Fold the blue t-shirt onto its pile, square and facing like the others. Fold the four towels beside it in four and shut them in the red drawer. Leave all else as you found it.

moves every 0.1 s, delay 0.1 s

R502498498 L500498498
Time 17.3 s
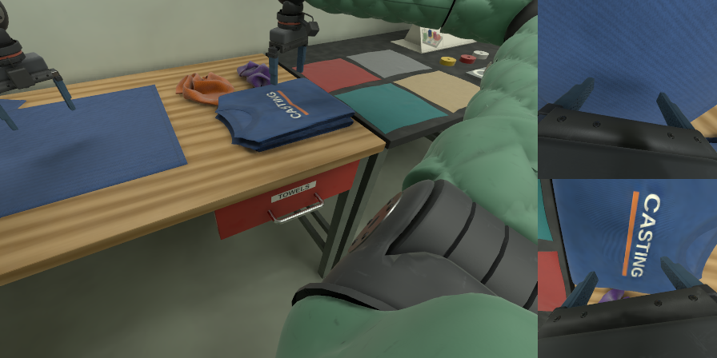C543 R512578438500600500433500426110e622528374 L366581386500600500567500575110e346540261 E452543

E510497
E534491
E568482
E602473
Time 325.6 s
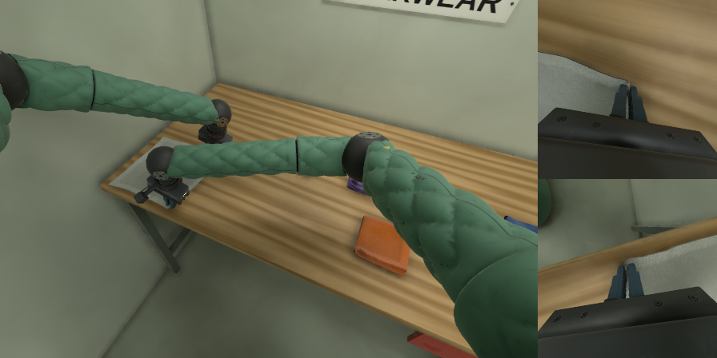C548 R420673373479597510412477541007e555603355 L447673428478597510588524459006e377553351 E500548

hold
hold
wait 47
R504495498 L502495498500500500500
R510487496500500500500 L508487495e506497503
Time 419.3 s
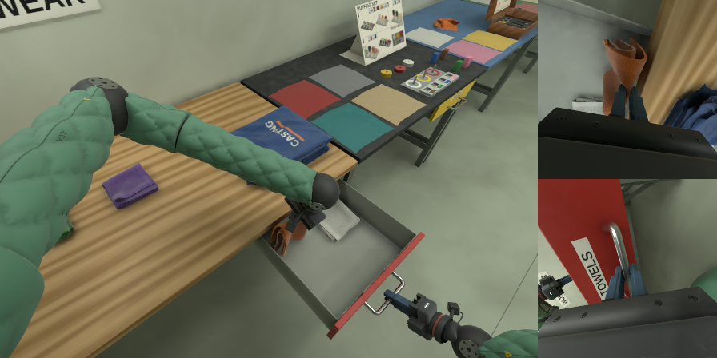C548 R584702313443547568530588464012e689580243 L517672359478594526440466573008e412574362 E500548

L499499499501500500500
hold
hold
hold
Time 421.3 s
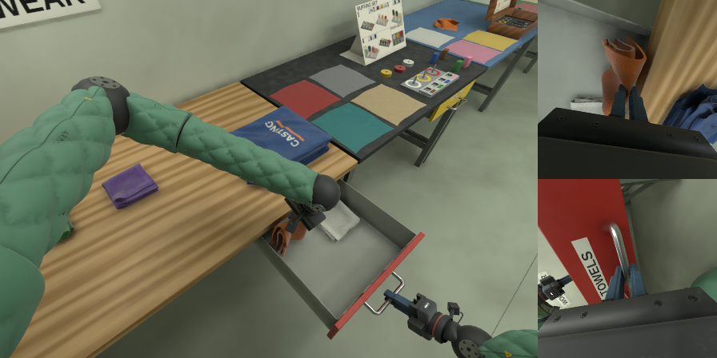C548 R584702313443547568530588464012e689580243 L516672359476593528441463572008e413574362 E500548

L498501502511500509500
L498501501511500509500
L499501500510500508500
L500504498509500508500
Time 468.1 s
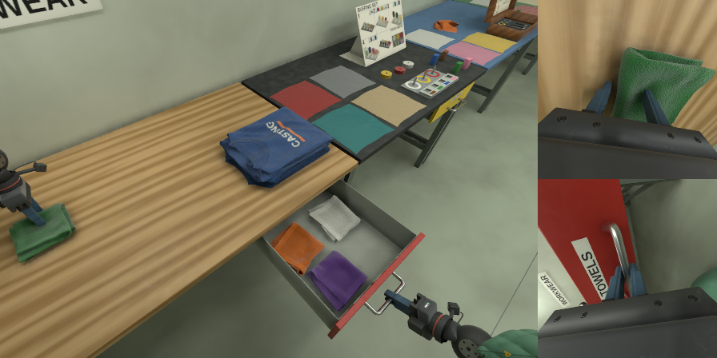C548 R586703314444547568530588464012e691581244 L324671360512598485562481424054e305560256 E500548

L502502497498500498500
L502502497498500498495
L503502496498500499500
L503502496498500499496
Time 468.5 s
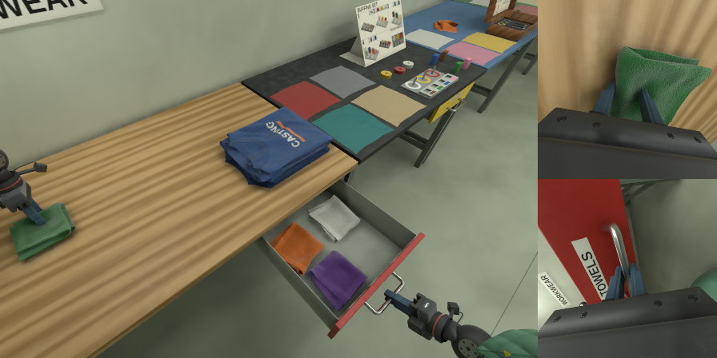C548 R586703314444547568530588464012e690581244 L324671360514598483562478425042e305560257 E500548

L503502495497500498500
L503502496497500497495
L504503495497500497500
L503502496497500497496
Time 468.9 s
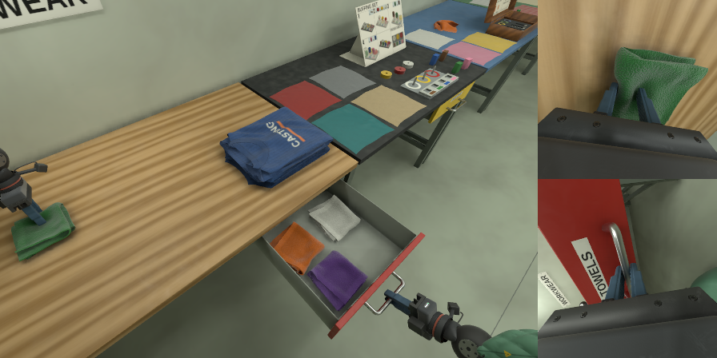C548 R586703314444547568530588464012e690581244 L325671359517597480561474425034e305560258 E500548

L504503495496500497500
L503502495496500497495e502501512
L504503495495500496500
L503502495495500495495
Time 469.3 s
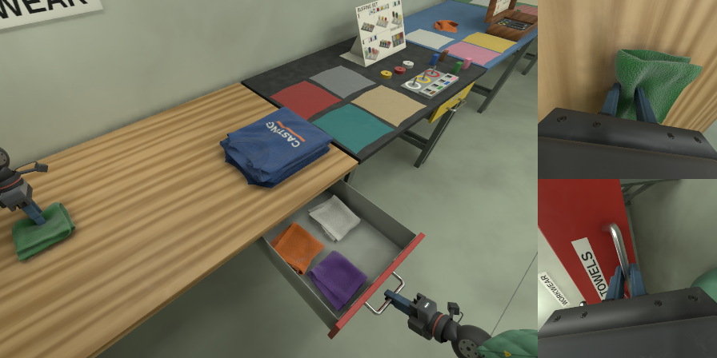C548 R586703314444547568530588464012e691581244 L325671358520595476560469427027e305560260 E500548

L504503495494500495500
L503503495493500494494
L504503494492500493500
L504503494491500493490
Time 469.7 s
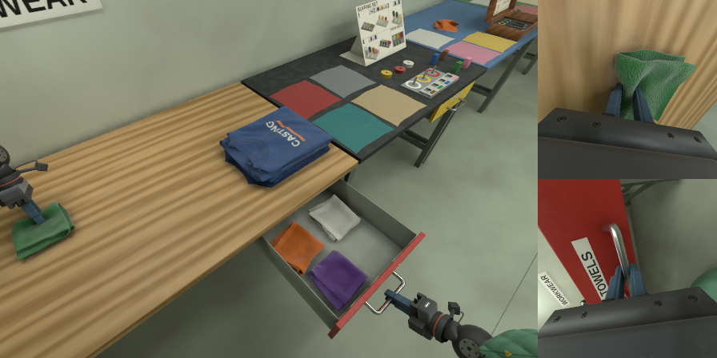C548 R586702314444547568530588464012e691580243 L326670358526591469558459430020e306561263 E500548

L504504494494500495490
L503504496497500498492
L502504496499500499492
L502503496499500499493
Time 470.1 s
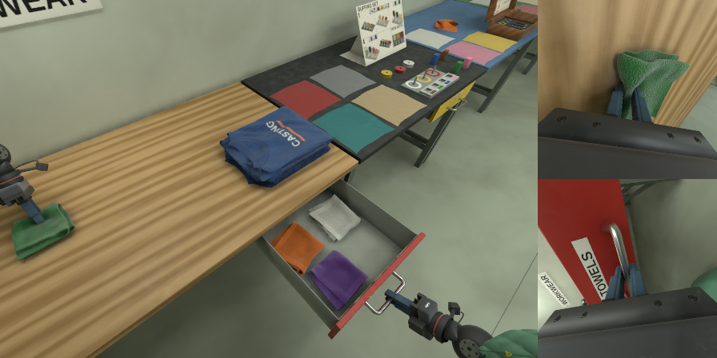C548 R586702314444547568530588464012e691580243 L326670357532587462555451433015e307562267 E500548

L502503496499500499493
L502503496499500500493
hold
hold
L505494494503500502500
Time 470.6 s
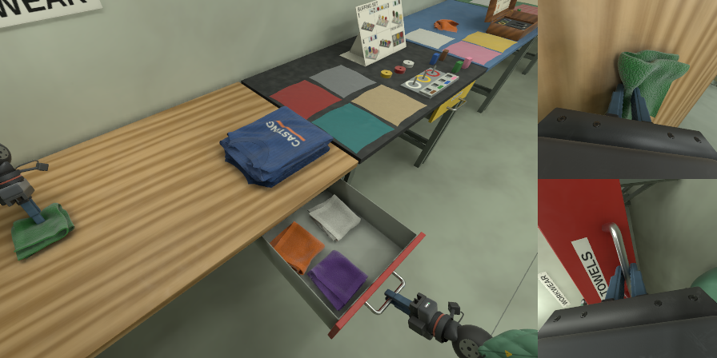C548 R586702314444547568530588464012e691580243 L326670357532587462555450433015e307562267 E500548

L507484490507500505500
L509471487511500509500
L512462485513500511500
L514458483514500512500
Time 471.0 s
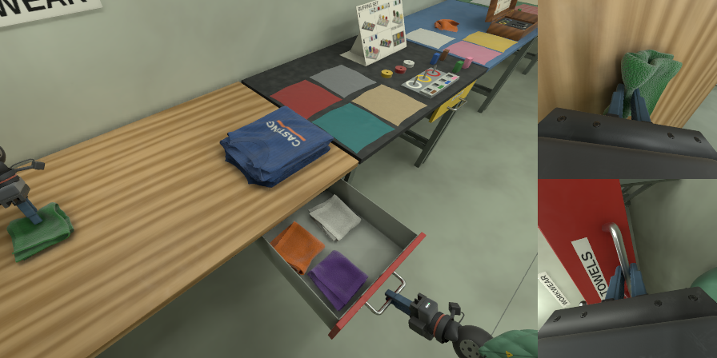C548 R586702313444547568530588464012e691580243 L329665354526592469559460429014e305559257 E500548

L516458482514500511500
L518461481512500509500
L521465483509500507500
L527467488507501506500
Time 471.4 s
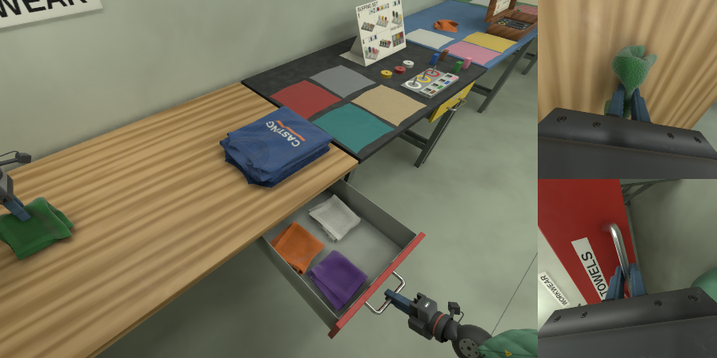C548 R586702314444547568530588464012e691580244 L335648347511599488563484424013e302554238 E500548

L535469494506501506500
L543472499506500505500
L547476502505500504500
L548482503503500502500
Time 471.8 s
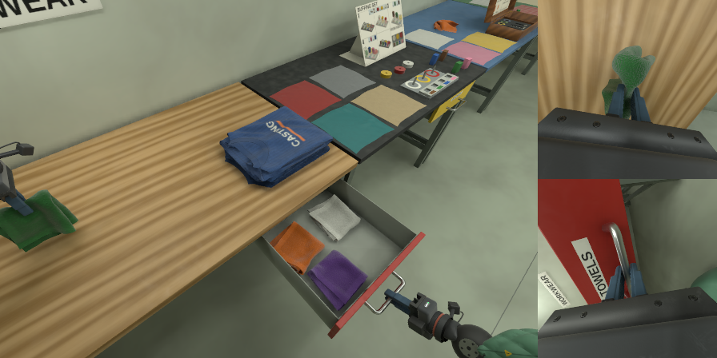C548 R586702314444547568530588464012e691580244 L348636345502600497564496423013e302552232 E500548

L547488503
L546492503501500500500
L546494503
L547494504
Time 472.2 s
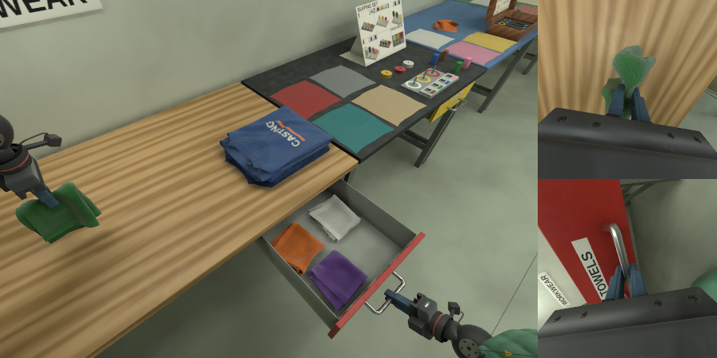C548 R586702314444547568530588464012e691580244 L367631346500600500564500423013e302553240 E500548

L547495505e504502541
L547496507e506500544
L549495508
L549496508
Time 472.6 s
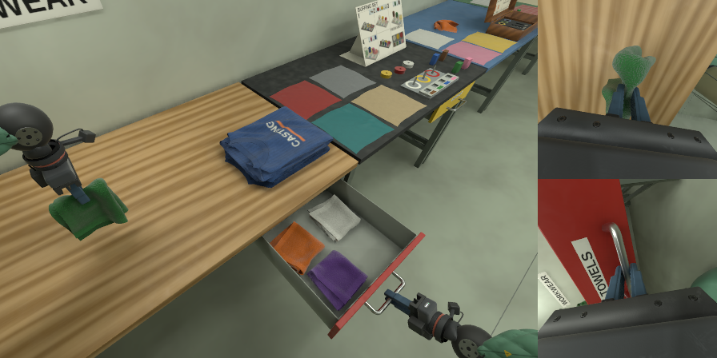C548 R586703314444547568530588464012e690580244 L386629348500600500564500423013e304554255 E500548

L549496507
L548497507
L549497508e518500553
L548497508e520499552
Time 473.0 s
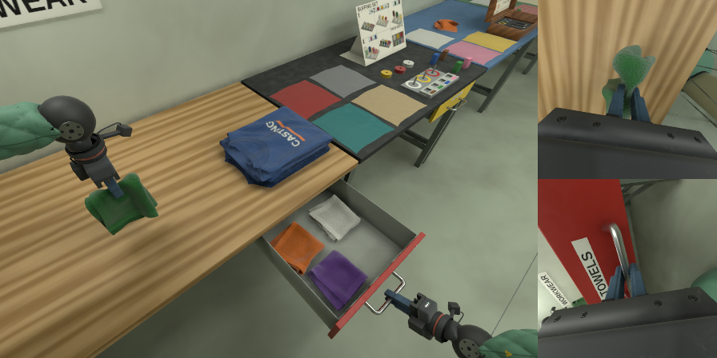C548 R586702314444547568530588464012e690580243 L406628352500600500564500423013e309555274 E500548

L549497508
L549497507
L549498506
L548498505
